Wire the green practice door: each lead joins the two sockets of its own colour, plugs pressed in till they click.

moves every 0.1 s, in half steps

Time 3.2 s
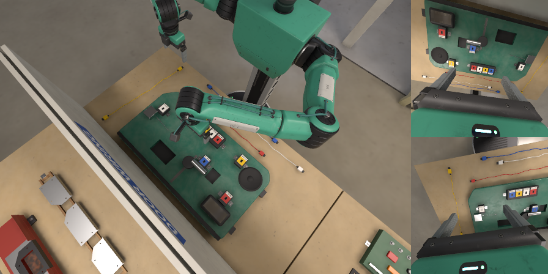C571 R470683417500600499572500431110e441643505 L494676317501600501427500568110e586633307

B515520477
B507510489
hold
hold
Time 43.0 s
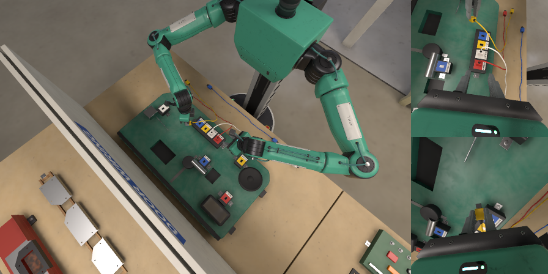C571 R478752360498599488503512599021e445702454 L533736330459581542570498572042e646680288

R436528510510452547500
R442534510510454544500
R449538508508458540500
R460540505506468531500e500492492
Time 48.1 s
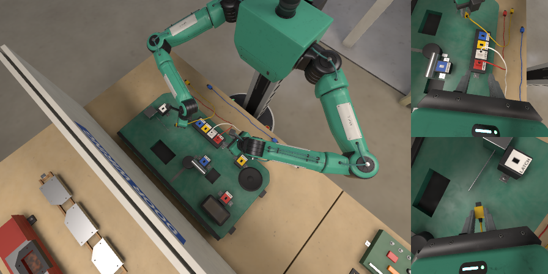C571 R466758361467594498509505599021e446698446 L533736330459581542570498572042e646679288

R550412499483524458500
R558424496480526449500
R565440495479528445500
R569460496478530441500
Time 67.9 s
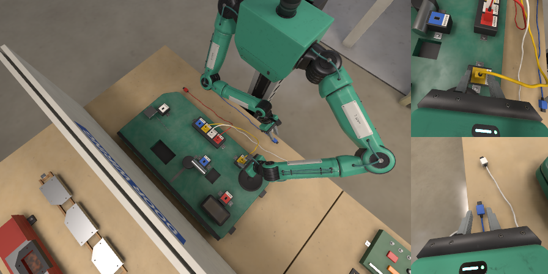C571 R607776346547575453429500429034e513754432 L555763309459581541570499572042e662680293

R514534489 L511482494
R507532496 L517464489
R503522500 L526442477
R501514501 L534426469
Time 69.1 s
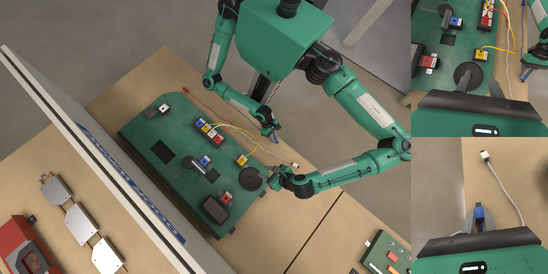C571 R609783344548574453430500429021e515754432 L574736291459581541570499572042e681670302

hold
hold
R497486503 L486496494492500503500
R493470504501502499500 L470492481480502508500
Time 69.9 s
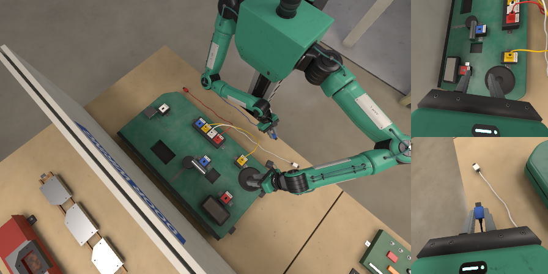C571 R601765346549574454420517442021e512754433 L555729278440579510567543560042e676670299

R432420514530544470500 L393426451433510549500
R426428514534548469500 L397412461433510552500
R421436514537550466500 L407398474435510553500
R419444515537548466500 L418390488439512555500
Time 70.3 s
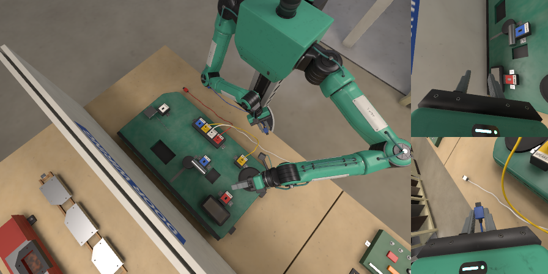C571 R585751349551573455414547480021e512757439 L534710271414549484545586524042e671671296

R426456514531544472500 L441398503447512549500
R436466512527538476500 L460410511453510544500
R443470511524534476500e515510518 L473416515457510539500
R446474511521532479500e515508516 L484426521462510535500e499558507
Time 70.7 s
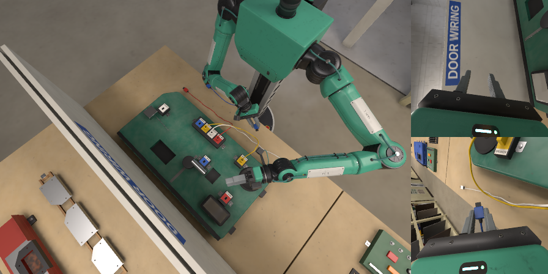C571 R571743352553572455424564514021e514759445 L525691272403514481517598490042e670678296

R450478510521528482500e511506511 L491432523465508532500e499570513
R450480510521528482500 L497436523466506531500e497584517
R449480511521528482500 L506438525465506532500
R446480511521530479500 L514440531460506534500
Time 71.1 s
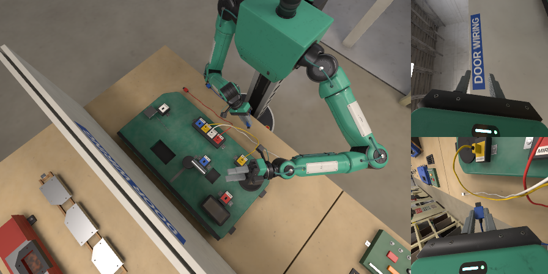C571 R560739354554571455440570539021e517761447 L525678278402487487493593464042e669694300

R443480511523532477500e497500506 L520442537459506532500
R435480514527536476500e472494508 L532444547450508535500
R422480515531542472500e446490511 L546446561439510538500e484614558
R412482517535548468500e441490517 L563466572432510537500e491606565
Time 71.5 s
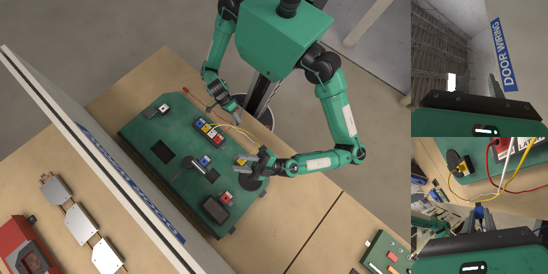C571 R545735356555570454470568567021e511760450 L533667288408460505468567433042e668715309

R411484518537550466500e439488521 L573488579429510534500e503584565
R412486517537550466500e452488522 L580516581426510525500e520558562
R412490517537550466500e450486527 L585544580425510518500e535534558
R412496517537550466500e456488530 L585570574428510507500e552510553
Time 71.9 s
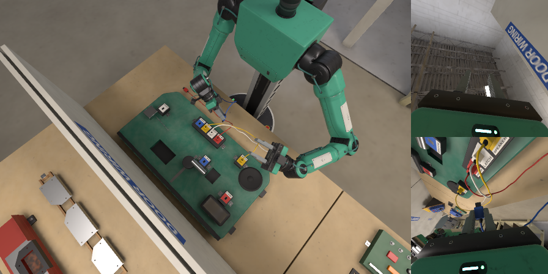C571 R525733360556568452515549586021e500757455 L550673304417456534454518413042e673728322

R412502517535550468500e450486535 L582590568431508498500e565492548
R415510517535550468500e466490534 L579604557436508490500
R418518517535548468500 L578612547444508483500
R426530514533544470500 L579618537449506474500
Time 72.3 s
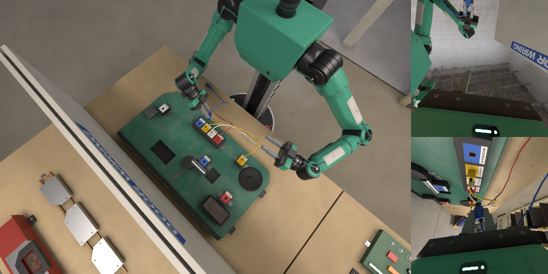C571 R507736363555567449555517582021e494756462 L567695315417483553450483415042e688724333

R436540512527538476500 L579620529455506469500
R449546511518528482500 L583618522461506466500
R462548510511516489500 L588616517466506463500
R476540507509508494500 L595612516470504459500e555446544
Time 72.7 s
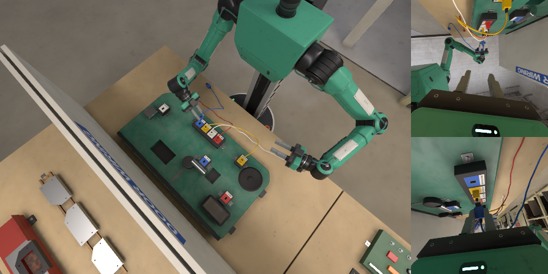C571 R497746365554566448570499572021e495757468 L586721318419519555442474423042e702715344

R487526504 L600608513475504457500e551448545
R496514504500502500500 L605600512478504457500e542452545
L606590510482504456500e531476551
R500500503 L600576510487502459500e518500555
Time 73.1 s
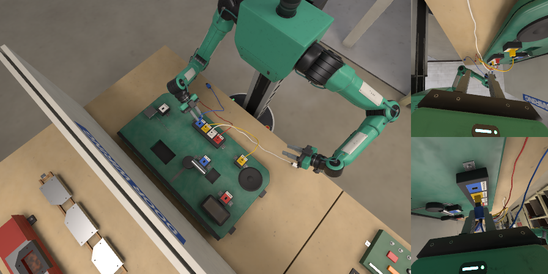C571 R496749366553567448571499571021e496757470 L608741320431551551433482428042e711707355

L592564510490500465500e504526561
L581550510493500467500e496536558
L571540512494500472500e500518542
L562532512496500476500e504504530
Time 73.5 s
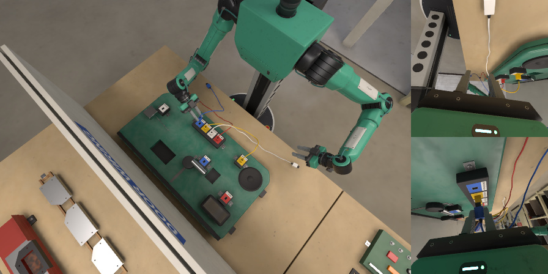C571 R496749365553567448571499571021e496757470 L625752321444568548430493429042e712712368

L555528510499500479500e498510527
L541520507499500484500e496512521
L528514506497500489500e500502511
L516506504499500493500e503498503
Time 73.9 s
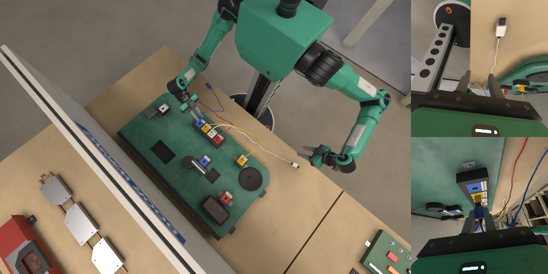C571 R496749365553567448571499571021e496757470 L633756322451574547430499428042e712713373

hold
L500498503
hold
hold
R500502503
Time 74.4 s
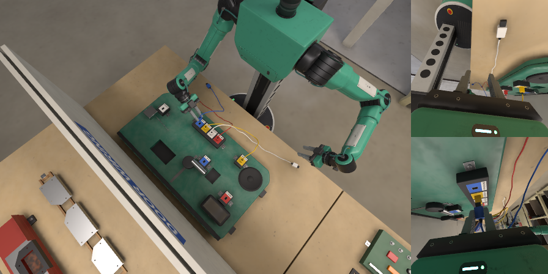C571 R496749365553567448571499571021e496757470 L633756322452574547430500428042e713713373

R499512501
R497524503
R496534504
R496534504
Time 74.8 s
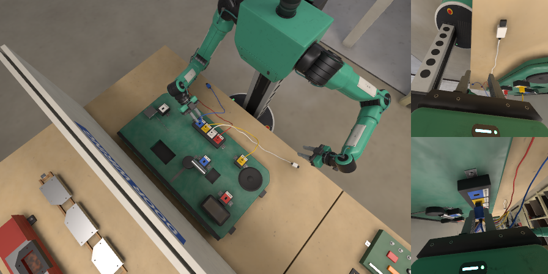C571 R496755365554567448570499571021e497758471 L633756322452574547430500428042e713713373

R497530503
R500526503
R500520503
R500516503e511502503
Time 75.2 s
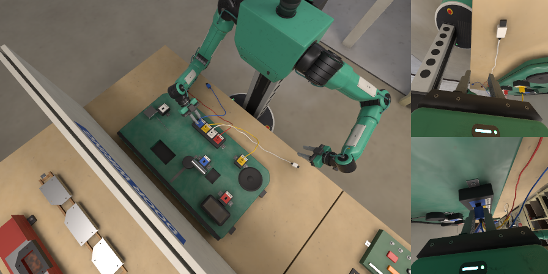C571 R495760366553567448571499571021e499759473 L633756322452574547430500428042e713713373

R501512501e511502500
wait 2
R500504503
hold
R501508501
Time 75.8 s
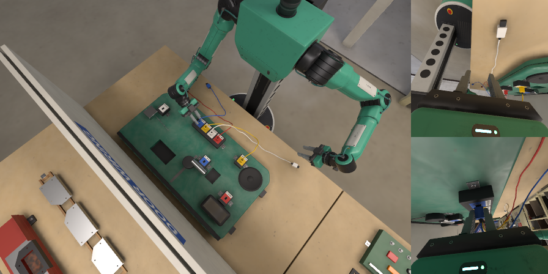C571 R495761366554566448570499571021e500759473 L633756322452574547430500428042e713713373

R501516501503500503500
R501524501
R500530503504500504500
R500528503
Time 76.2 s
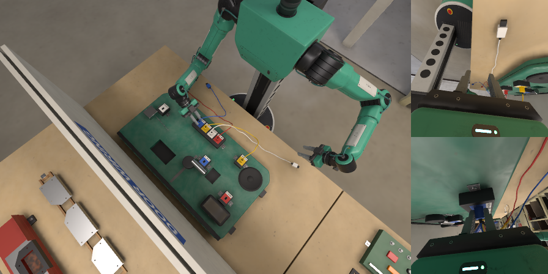C571 R495762366553567448570500571021e500759474 L634756322452574547430500428042e713712373

R500528503
R500524503
R500516503
R500508503504500501500
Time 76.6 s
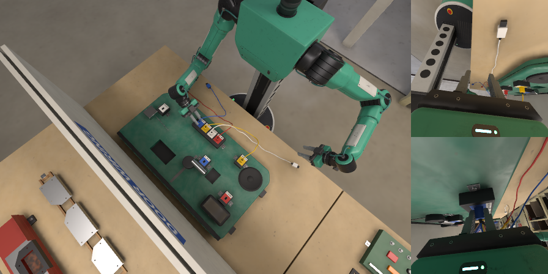C571 R495762366553567448570500571021e500759474 L634756322452574547430500428042e713713373

R500498503503500500500
R500492503501500499500
hold
hold
hold
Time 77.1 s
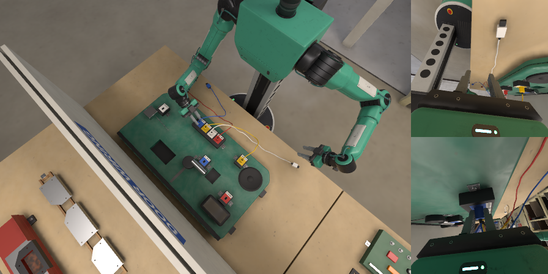C571 R495762366553567448570499571021e500759474 L633756322452574547430500428042e713713373

L499498504
L491498511500502500500
R500494503499500499521 L480500523501504501500
L460500539503504503500
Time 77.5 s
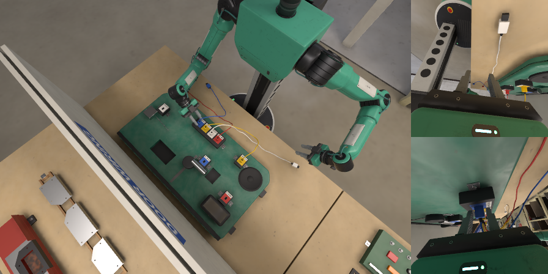C571 R495761365553567448570499571041e500759474 L630756325452573548429500430042e712713373

L440500556503506503500
R497500506 L422500572503508503500
R493496510 L409502582503508503500
R484482518 L406502587504508504500
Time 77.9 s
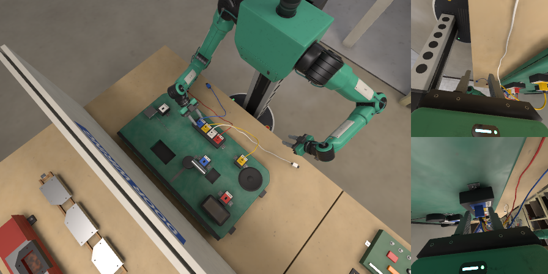C571 R494760367554567448570499571042e499759474 L613757341454571553425500434042e710716372

R474466528 L403500590504506504500
R460448539 L402502592504506504500
R452434548e465484513 L401502593504506504500
R445426558e445472529 L399502592503506503500e445566470
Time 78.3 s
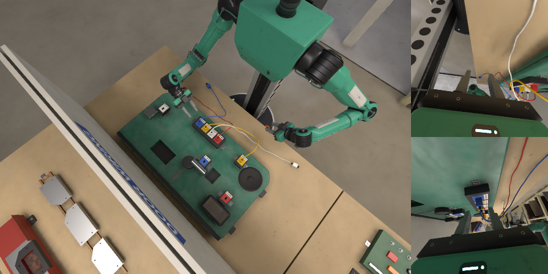C571 R486749375553566448570499571042e493756477 L593758361455568557422501438042e704725367

R446428568e432460551 L399504592503508503500e428578478
R445440580e432450576 L398504593504508504500e414586490
R444454592e444448592 L399504594504506504500e402590504
R444470603e470456595 L399504594504506504500e394588518
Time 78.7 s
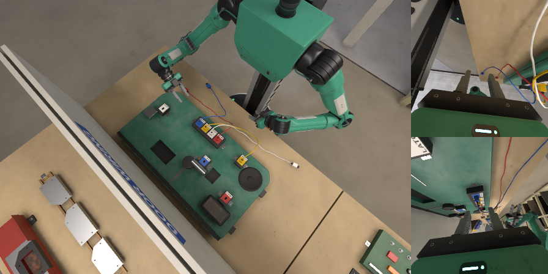C571 R474737393553567448570499571042e480746493 L571759380456566561419501442042e686742365

R443480610e490460598 L399506594504506504500e385582526
R443490616501500499500e490444615 L399508594503506503500e382574535
R442494620 L401510593503506503500e382564541
R442496620 L401510590503506503500e385552546
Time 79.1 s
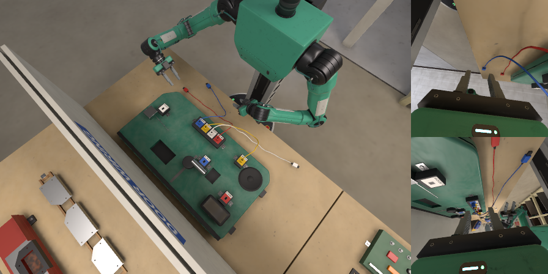C571 R461735419553567448571499571042e478735516 L550761401458563565416500446042e662758372

R443498619500500500500e511436599 L402512589506506503500e389540548
R444500614e511432593 L405514589506508503500e395530548
R447502609e510428583 L409516584503508503500e402522546
R457502593e511446559 L415518579503506503500e414514541
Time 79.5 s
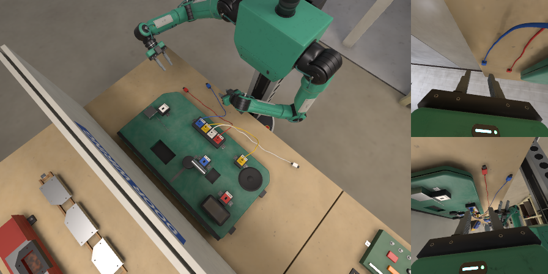C571 R449735443553567448571499571042e482722535 L530764419461561569413500450042e640765382

R466500573e510456544 L423520570503504503500e426508536
R479502549e504466530 L442524555503504503500e443504531
R489500528e500472520 L457524539e460502522
R497500511e499486510 L474520525501502501500e474500514
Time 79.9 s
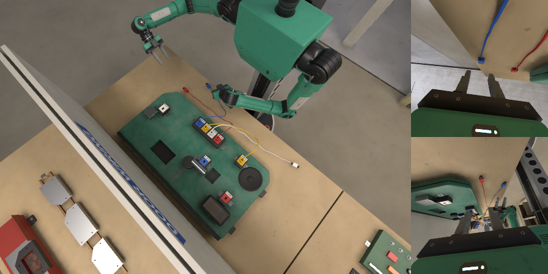C571 R444735452553567448570499571042e483714543 L518770431462559571412500453042e628766389

R503498503e500496503 L486512514
L496506504
hold
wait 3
R504498499
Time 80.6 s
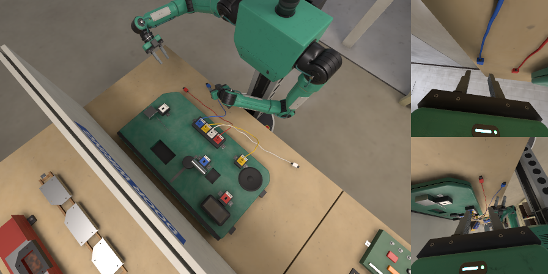C571 R445735453553567448570499571042e483714543 L517771432462559571412500453042e626766390

R506498497 L504500499
hold
hold
hold
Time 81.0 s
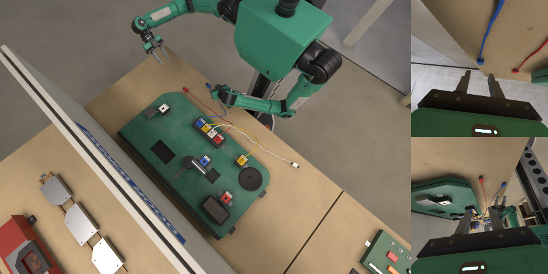C571 R445735452553567448570499571042e483714543 L517771431462559571412500453042e627766390

R503498500 L499502507500498500492
L493506516500494500500
L486512528500488500500
L480518540500486500500
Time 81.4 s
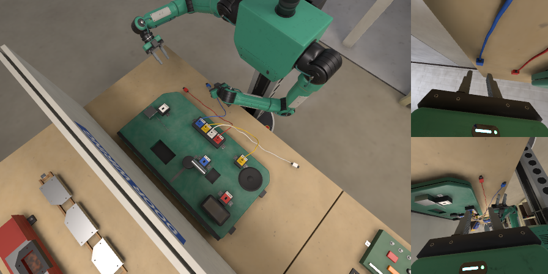C571 R445735452553567448570499571042e483714543 L514773436458559569415500448034e627766393

L480526540500486500500e501496547
L484530532500488500500e504494541
L490534521e503496523
L494534511
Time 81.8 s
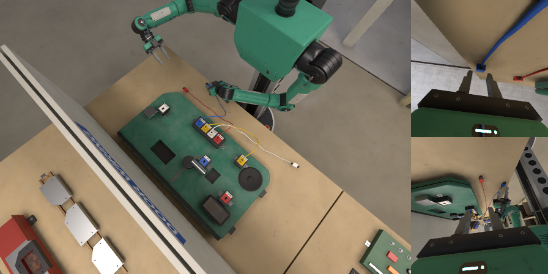C571 R445735452553567448570499571042e483714543 L511780442454559566418500442034e627765400

L499526504
L500516503
hold
hold
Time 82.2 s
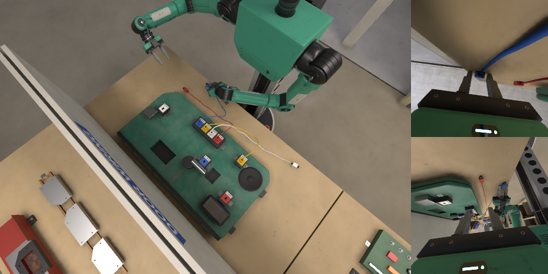C571 R445735452553567448570499571042e483714543 L510784443454559566418500442034e628765400

L503498500499500501466
hold
hold
hold
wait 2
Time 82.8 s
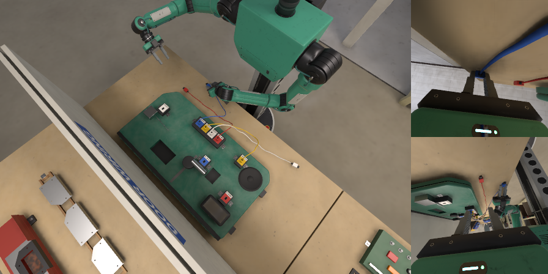C571 R445735452553567448570499571042e483714543 L511784443453559566418500442021e628765400

L501486496503498500500
L503470492
L501448482506492494500e491498511
L500428469509486489500e486498520
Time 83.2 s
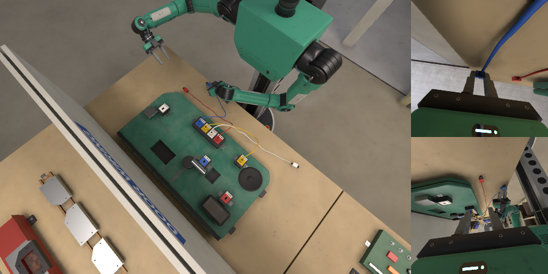C571 R445735452553567448570499571042e483714543 L510778441452558566420502440021e627765401

L502418453516476482500e483496528
L500416441523468475500e479494532
L500422429527460470500e474496514
L499430419530456468500e473502490
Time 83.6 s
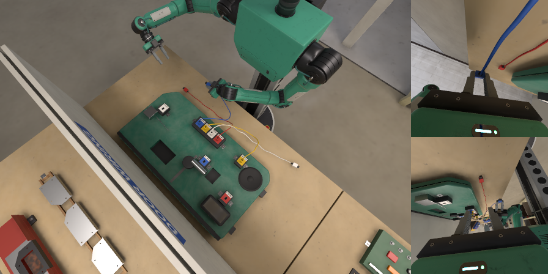C571 R445735452553567448570499571042e483714543 L510761428448558563438525426021e623764406

L499438414531452466500e470504470
L499442411533452465500e466506460
L499450408533454465500e466506440
L499454408533454465500e463504438
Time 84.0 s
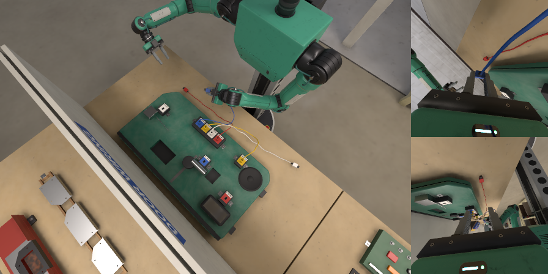C571 R445735452553567448570499571042e483714543 L509748409442558557476555420021e617765397

L499458405531452463500e463500438
L498462404531452463500e462498436
L498466401533452465500e465496419
L498468401534450463500e472492401
